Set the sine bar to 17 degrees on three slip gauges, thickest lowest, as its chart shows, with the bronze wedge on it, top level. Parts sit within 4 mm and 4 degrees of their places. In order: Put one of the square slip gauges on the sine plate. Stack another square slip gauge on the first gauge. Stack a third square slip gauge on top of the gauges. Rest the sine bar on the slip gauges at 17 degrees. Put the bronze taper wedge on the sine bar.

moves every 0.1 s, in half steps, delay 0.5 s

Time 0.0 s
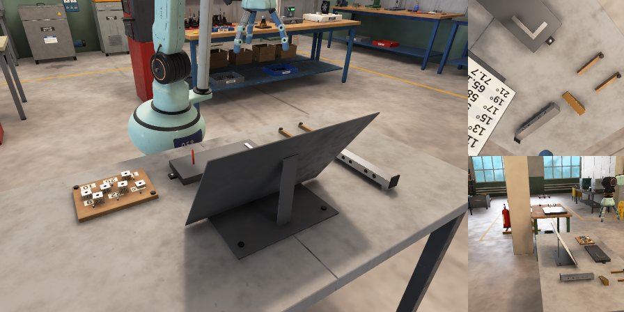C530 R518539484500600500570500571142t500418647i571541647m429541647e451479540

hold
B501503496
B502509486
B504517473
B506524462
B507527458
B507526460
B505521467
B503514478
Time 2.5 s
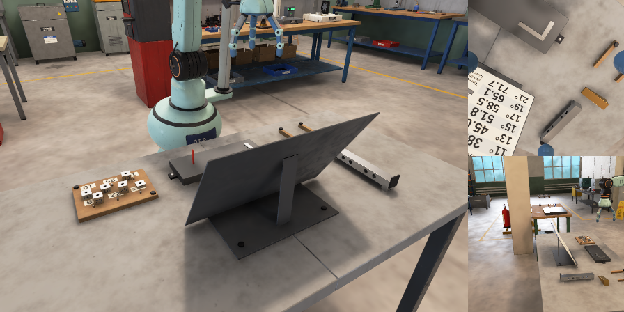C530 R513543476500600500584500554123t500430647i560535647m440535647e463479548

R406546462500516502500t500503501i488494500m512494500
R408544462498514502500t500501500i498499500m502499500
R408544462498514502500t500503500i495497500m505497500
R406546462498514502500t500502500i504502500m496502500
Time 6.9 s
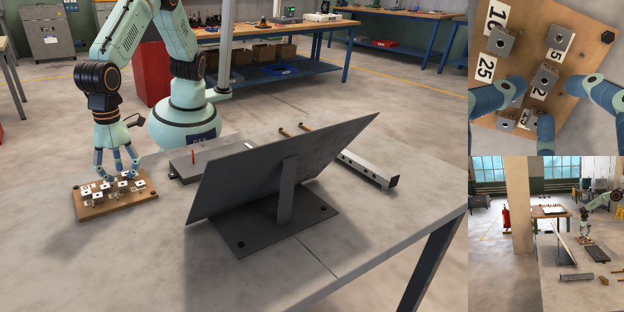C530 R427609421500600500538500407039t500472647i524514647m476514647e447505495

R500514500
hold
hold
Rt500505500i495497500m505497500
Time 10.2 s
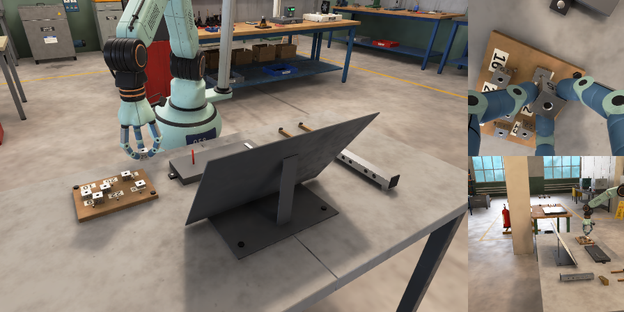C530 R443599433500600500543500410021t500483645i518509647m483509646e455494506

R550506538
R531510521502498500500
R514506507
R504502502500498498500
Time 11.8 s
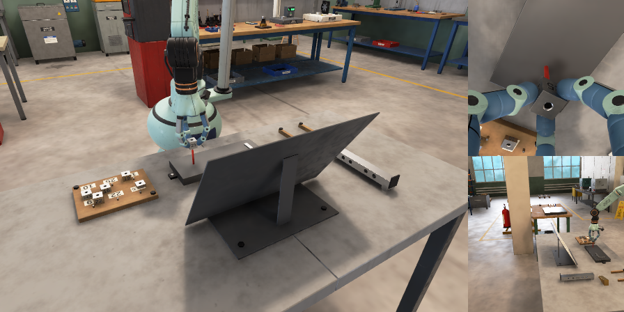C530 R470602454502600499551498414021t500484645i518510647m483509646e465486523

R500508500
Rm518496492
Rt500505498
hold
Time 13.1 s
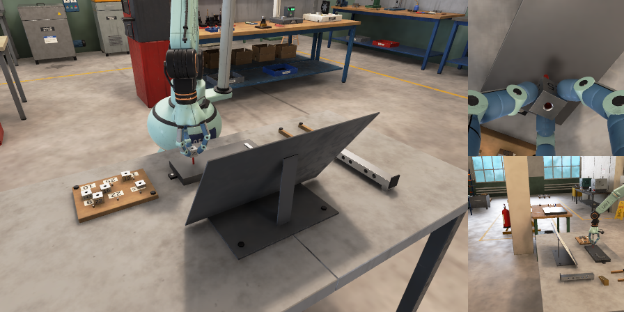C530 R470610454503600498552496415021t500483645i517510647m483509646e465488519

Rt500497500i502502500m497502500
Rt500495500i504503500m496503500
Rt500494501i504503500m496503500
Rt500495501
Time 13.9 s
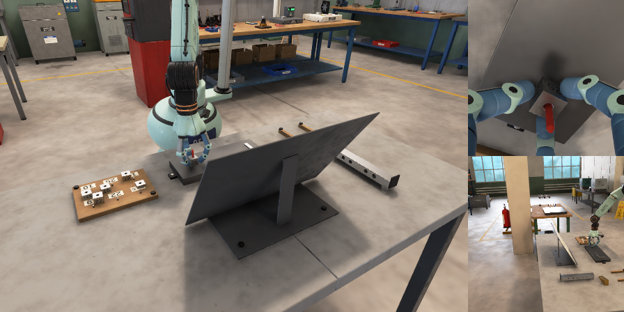C530 R470617453503600498552496415030t500479645i521512647m479511646e466490514

R494442494502496504500t500501500
R482430491504488506500
R447454480504468504500i499500500
R415488468502450502500
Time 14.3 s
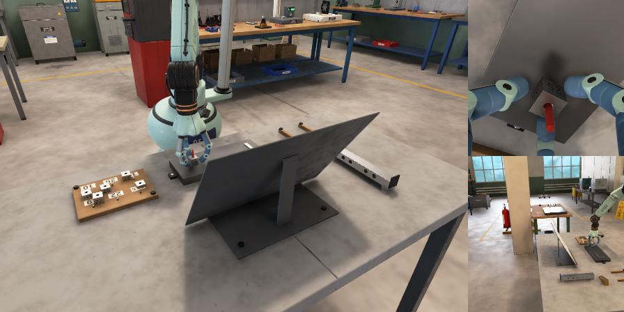C530 R470617453503600498552496415039t500473646i524514646m476514646e466490514

R400506462500442502500
R398510464500440502500
R398510464500442500500
R398510462498442500500
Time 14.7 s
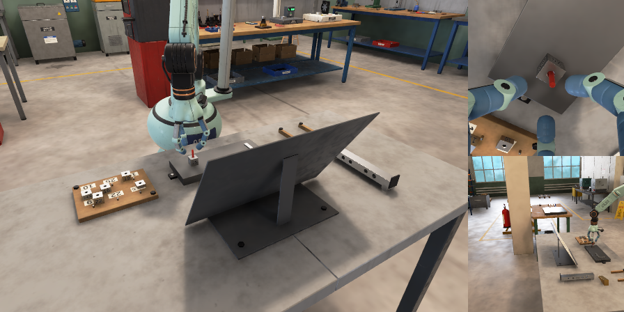C530 R467604452500600499558499419040t500472646i524514647m476514646e465487520

R406512466498446502500
R419514471498452502500
R445520480500466502500
R472524489500482502500
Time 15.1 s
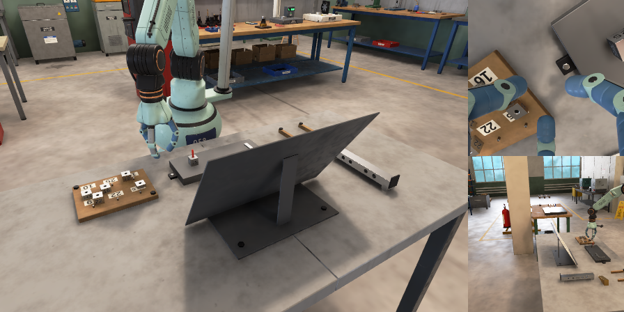C530 R446605444501600500587500451040t500472646i524514647m476514646e459490514

R490518494
hold
hold
hold
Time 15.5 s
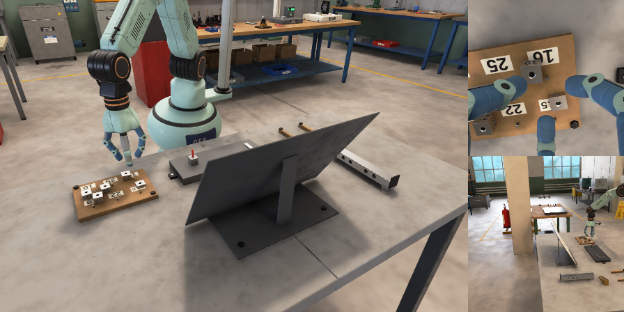C530 R427608437501600500599499487040t500472646i524514647m476514646e450495506

R500514500
R502528500500498500500
R502536500
R500536500
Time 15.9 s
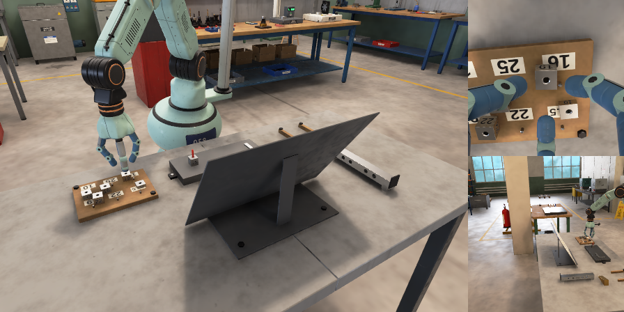C530 R424610436500600501600500492040t500472646i524514647m476514646e448498503

R500532500
R500524500
R500514500
hold
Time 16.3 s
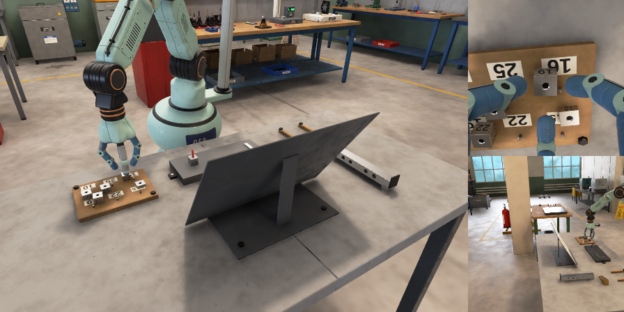C530 R425614436500600501600500493040t500472646i524514647m476514646e448499501

hold
Rt500504500i496497500m504498500
hold
Rt500504500i496497500m504497500
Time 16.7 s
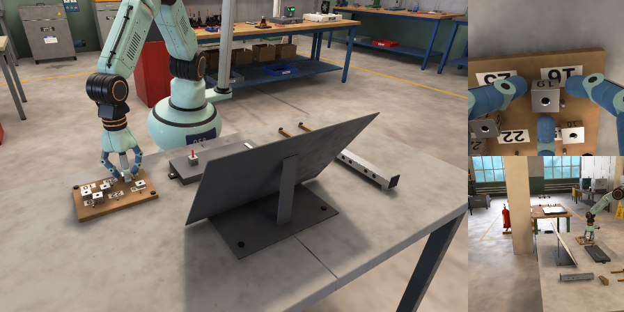C530 R425621436500600501600500493040t500472646i524514647m476514646e447501498

Rt500504500i495498500m504497500
Rt500504500i495498500m504497500
Rt500499500i495497500m504498500
Rt500499500i500500499m504498500
Ri501500499m504498500
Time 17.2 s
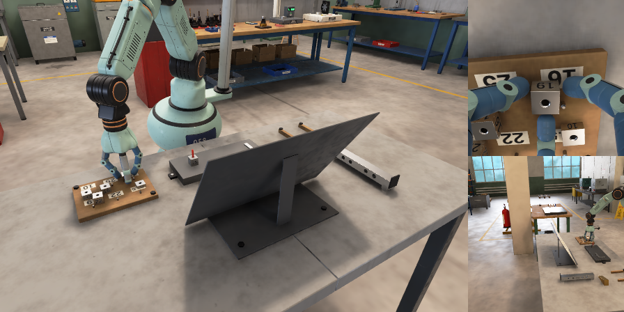C530 R425621436500600500600500493034t500475646i521512647m478513647e447502498

Rm504498500
Rm505497500
Rt500504499i496497498m504498498
Rt500506498i492495497m506497496
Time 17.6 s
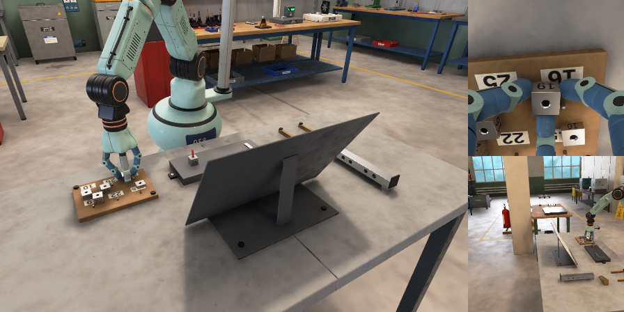C530 R425621436500600500600500493026t500478647i518511647m483510647e447502498

Rt500506498i492495497m505497496
Rt500507497i492495496m506496496
Rt500508497i491494496m507496496
Ri491493496
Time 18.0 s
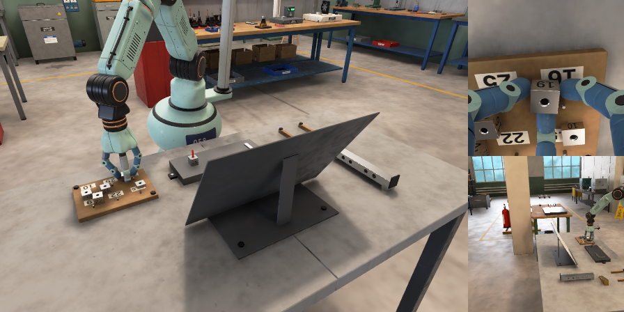C530 R425621436500600500600500493025t500477647i519511647m486508647e447502498

Rt500508497
R500498500i491493495m507496496
R500482500i491492495
R500462500t500509496
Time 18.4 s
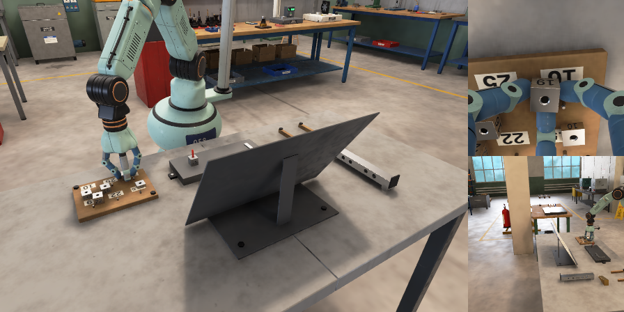C530 R425621436500600500600500493020t500478646i516510646m489506645e447502498

R502438502i490492494m508495496
R512420505t500510496i489491494
R541426514500498500500t500511495i488490493m510494495
R571446525500496500500
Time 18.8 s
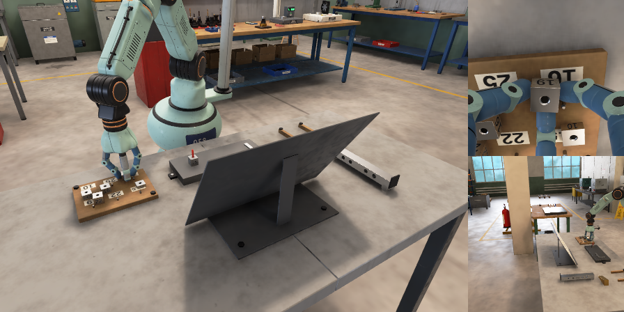C530 R425621436500600500600500493019t500479646i516510646m489506645e447502498

R591474532500496500500
R602492534500496500500
R604500536502496500500
R604500536502496498500
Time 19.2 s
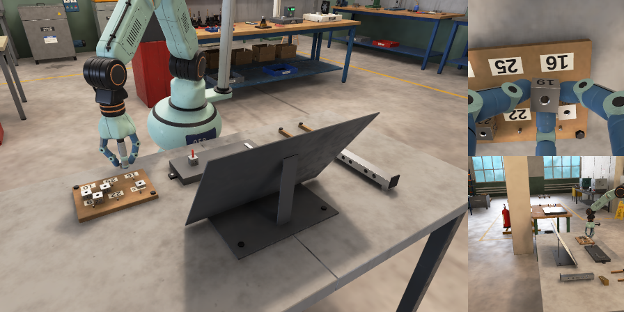C530 R426608436500600500600500493019t500479646i515510646m489506645e449496504

R600500534500496498500
R589500532500496498500
R567506523
R541510512502498498500i488489492m508495495
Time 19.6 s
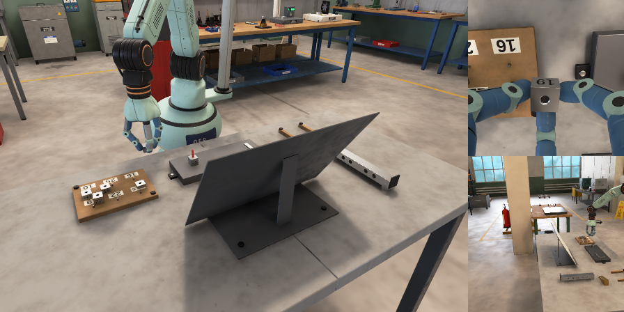C530 R444601443499600499600501496018t500479646i515510646m490506645e457490514

R516508505
R504504502
hold
hold
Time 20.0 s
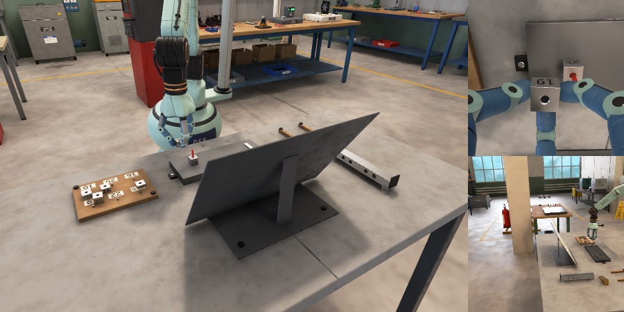C530 R466601451499600500600501499018t500479646i515510646m490506645e464487521

hold
R500502500500496500500
R502508500502492502500
R504510498502492502500
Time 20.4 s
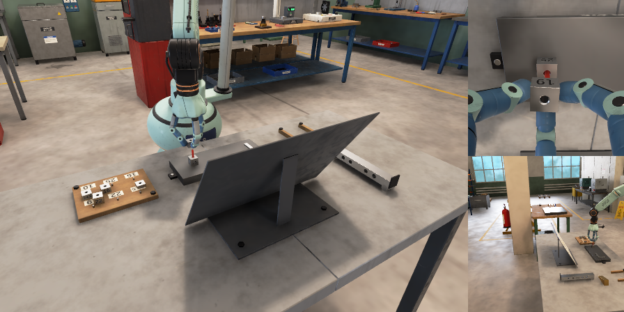C530 R471603452500600500600500500018t500479646i515510645m490506645e466487521

R504510498502492502500
R502510500
R500510500t500512495i489488493m507495496
R500510500
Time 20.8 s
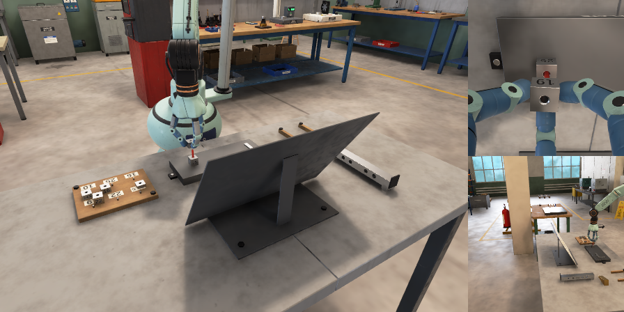C530 R471603452500600501600500502018t500479646i515510645m490506645e466487521

R500510500
R500508500
hold
R498500500
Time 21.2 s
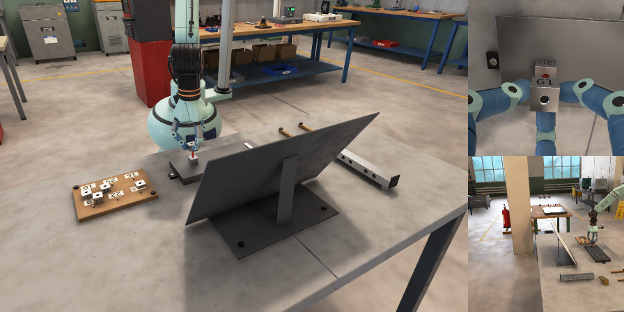C530 R472606452499600502600501506018t500479646i515510645m490506645e466488519

hold
R498500500
R498510500
R498520500
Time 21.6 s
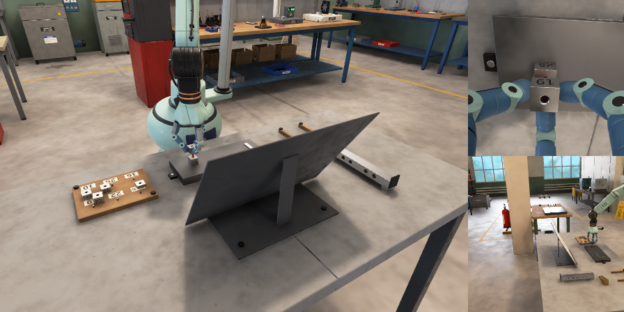C530 R472608452499600502600501506018t500479646i516510646m490506645e466489517

R498522500
R498520500t500509496i491491494m505497497
R498512500t500503499i497496498m502499499
Rt500499500i501500500m499500500
Rt500496500i503501500m497501500
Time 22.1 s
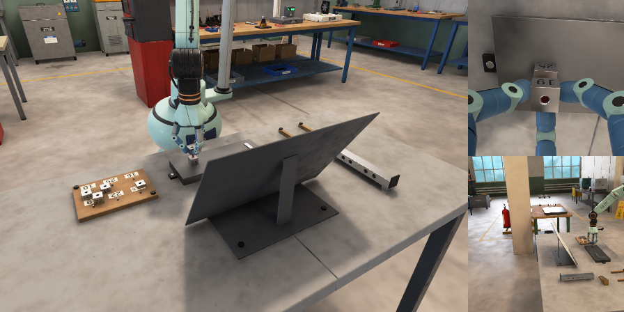C530 R472609452499600502600501506018t500479646i515510646m489506645e466489517

R500502500t500495500i504501500m496502500
hold
Rt500501500
Rt500501500i502500500m494503500
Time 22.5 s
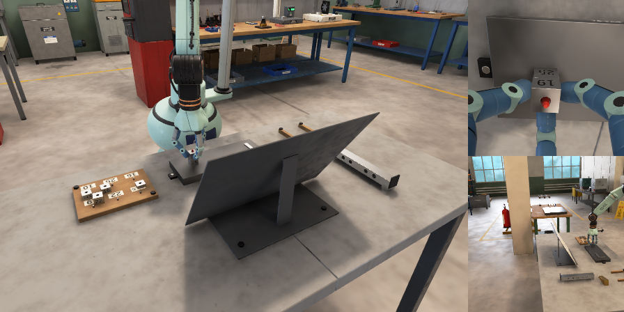C530 R472612452499600502600501506020t500479646i516511646m489507645e467490515

R500498502t500497501i505502501m491505501
R496484504t500495501m491505501
R490468504t500498500i502501500m496503501
R476458493498500498500
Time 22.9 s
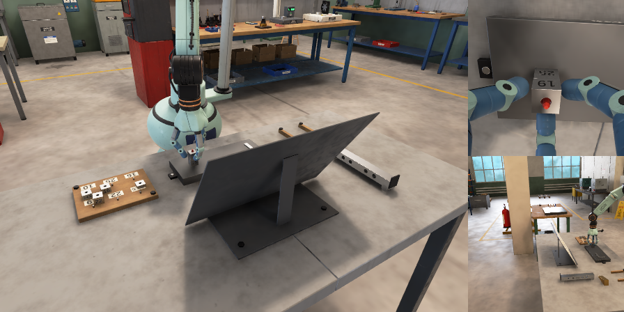C530 R471612452499600502600501506028t500474646i520512646m485509645e467490514

R457458478496500498500
R434476463
R416498451500500500500
R410508448
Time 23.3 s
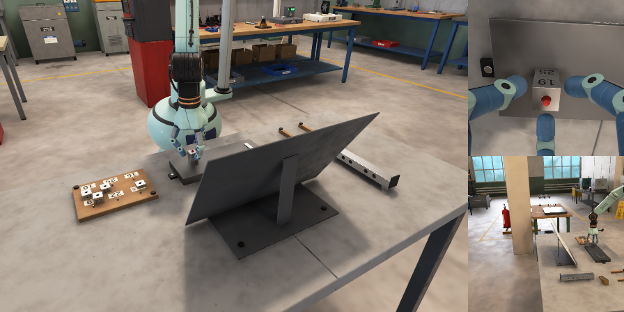C530 R471610453499600502600501506039t500472647i524514647m477513646e466490516

R408508448
R408508448
R408508448
R408508448
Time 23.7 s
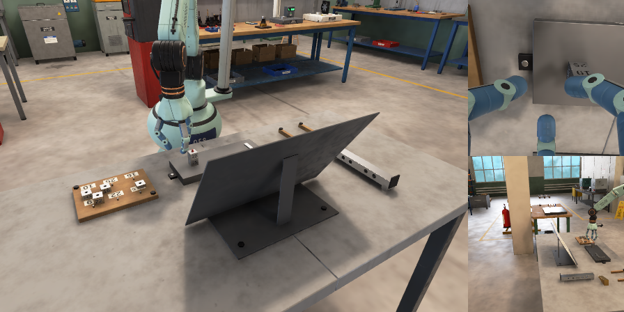C530 R460603447500600500600500506039t500473646i523514646m476514646e463488518

R408508448
R410508448
R412508450
R416510451
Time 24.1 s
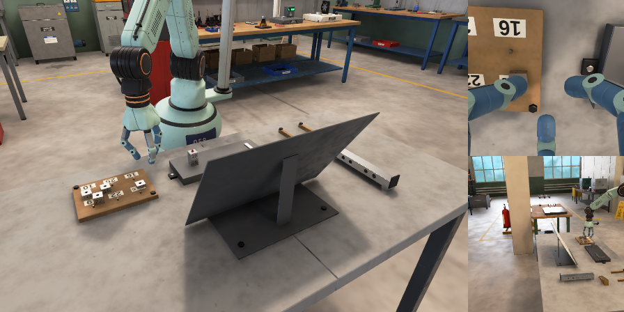C530 R439605435501600501600499506039t500473646i523514646m476514646e456494507

R422514457
R447520470
R471524483
R490516494
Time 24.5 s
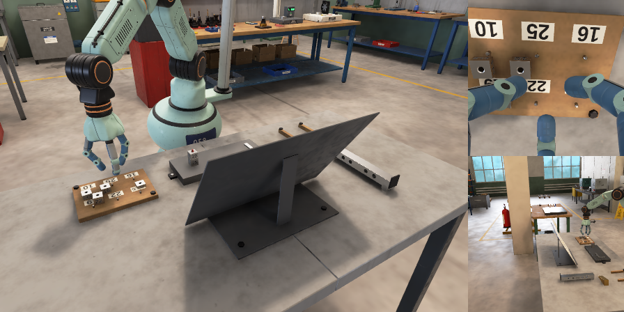C530 R419607423500600501600500506039t500473646i523514646m476514646e446502497

hold
hold
hold
hold
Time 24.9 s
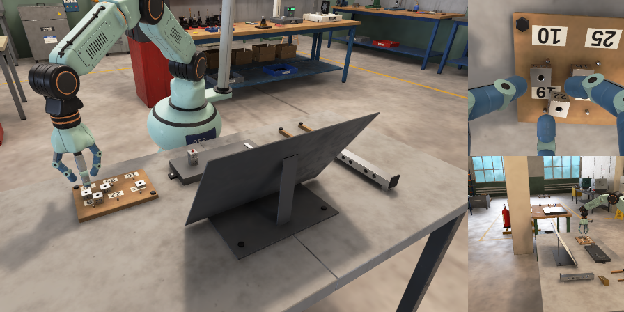C530 R405610415500600501600500506039t500473646i523514646m476514646e436513489

R502512498500502500500
R502524498
R502532498
R500536500
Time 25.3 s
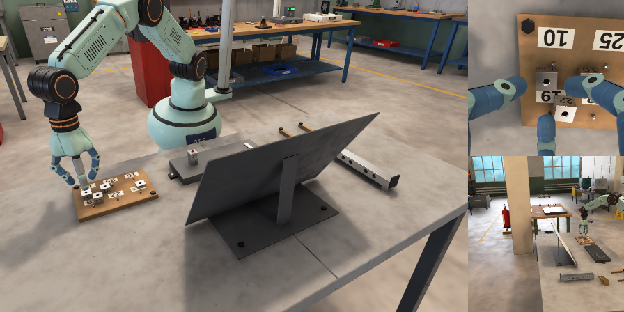C530 R404612415500600500600500506039t500473646i523514646m476514646e435514488

R500532502
R500522500
R500512500
hold
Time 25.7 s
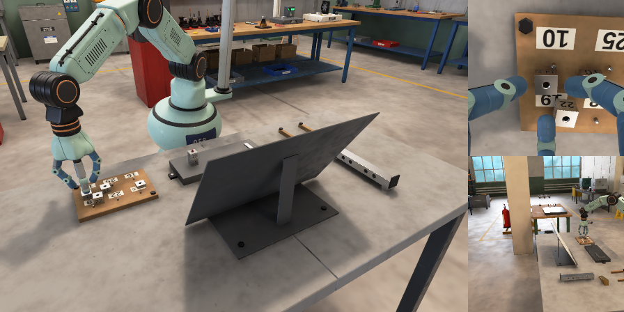C530 R405615415500600500600500505039t500473646i523514646m476514646e435515487

Ri501500501
Rt500504500i497498501m504497500
hold
Rt500504500i495498500m504497500
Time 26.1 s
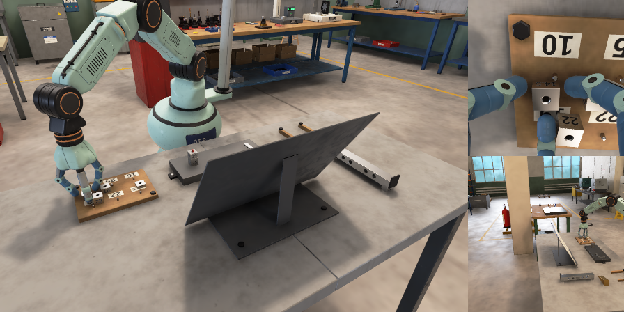C530 R405621415500600500600500505039t500473646i523514646m476514646e435518486

Rt500504500i495497499m504498500
Rt500504500i495497499m504498500
Rt500504500i498499500m504498500
Rt500499500i501500500m504498500
Rm504497500
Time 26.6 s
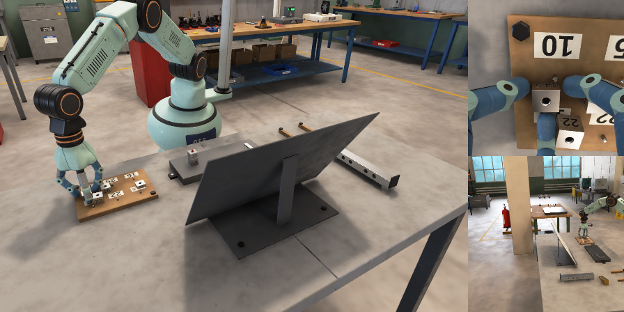C530 R405621415500600500600500505033t500476646i522512647m479512647e435518486

Rt500503499i496497498m503498499
Rt500509497i489494495m508495495
Rt500511496i488493494m509495494
Ri489493495m509495495
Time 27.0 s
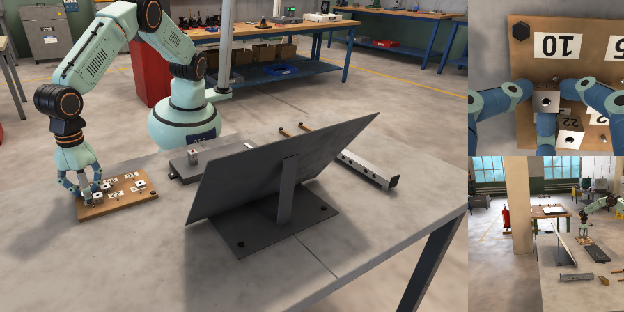C530 R405621415500600500600500505025t500479647i518511647m483510647e435518486

Ri490492495m507496496
Ri490491495
Rm507496496
Rt500510496m508496496
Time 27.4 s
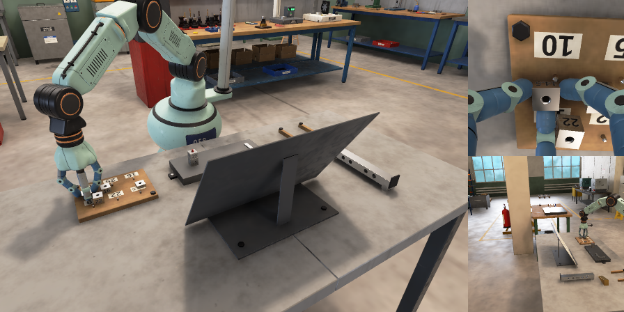C530 R405621415500600500600500505022t500479646i518511646m486508646e435518486

Ri490490495
R500498500i489490494
R500484500
R500466500i489489494m508495496
R502444502t500511495i488489493
R506428504t500512495i488488493m509495495
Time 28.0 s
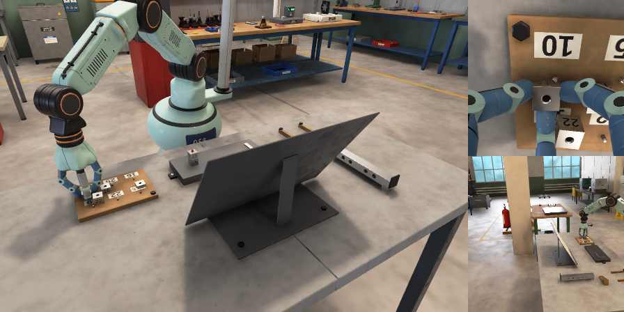C530 R405621415500600500600500505020t500480646i516511646m488507645e435518486

R527428515i487488492m510495495
R551438530
R572462541500502500500
R584486547
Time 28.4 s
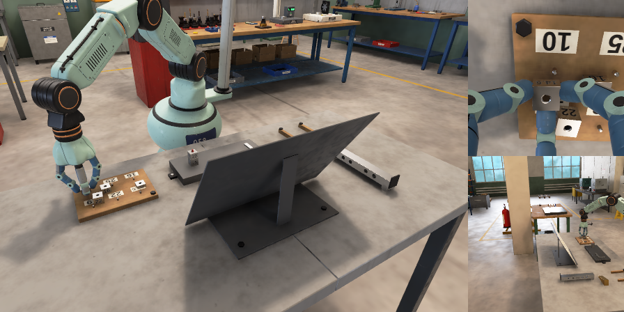C530 R405616415500600500600500505020t500480646i516511646m488507645e435516487

R588498548502502500500
R588500550
R588500550502502498500
R588500548
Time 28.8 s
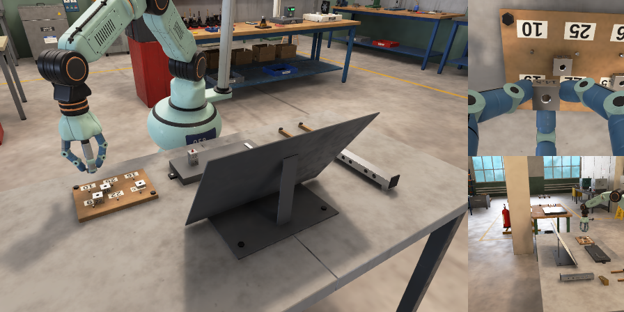C530 R413602419500600500600500505019t500480646i516511646m489507645e440507493

R586500548500502498500t500513494i487487492m508495496
R588500550
R588500550502502500500
R586500548502502500500
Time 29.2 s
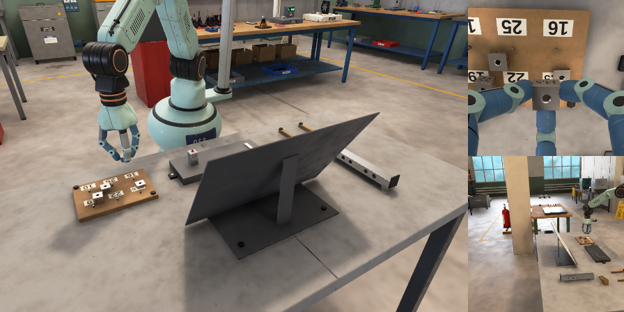C530 R432601430499600500600501503019t500480646i516511646m489507645e450497503

R582500547
R574500543502502498500
R553504530
R531510517
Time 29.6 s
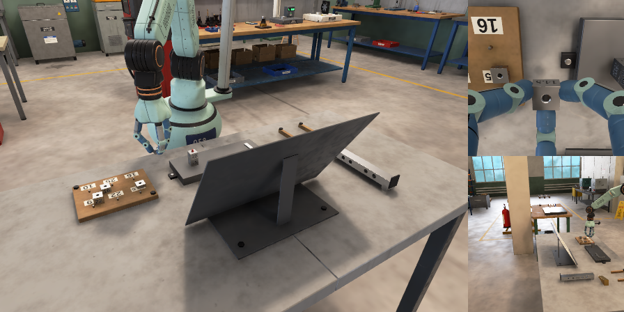C530 R451601441500600499600500502019t500480646i517510646m488507645e459491512

R512508507
R504502502
hold
hold
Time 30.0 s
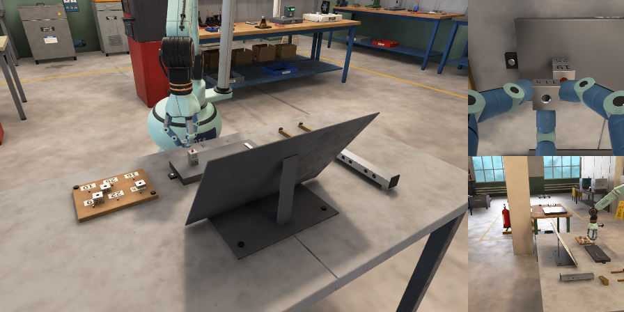C530 R468601451499600500600501500019t500480646i517510646m488507645e464487520

hold
R500504498
R500510498502498500500i488486492m508496496
R500512498504498502500
R500510498504498502500
